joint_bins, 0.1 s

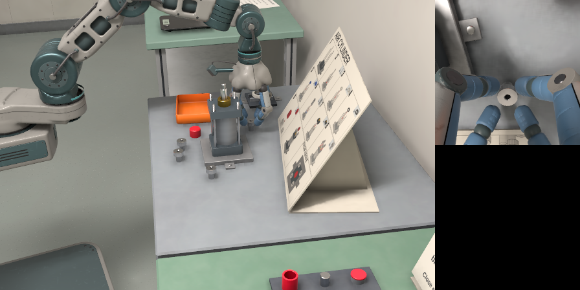R joints 29 -11 42 73 0 65 -38, 660 -228 41, 0 0 -100, 94 35 0, 31, tips 0 -25 157, 25 0 157, 0 25 157, -25 0 157. Torso joints 525. Base. Camera 98 -1490 767, 30 81 -51, 93 -37 -4

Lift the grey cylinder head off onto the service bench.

126 130 125 123 128 136 134 68 128 128 128 129 128 128 128 128 128 127 128 128 128 128 128 128
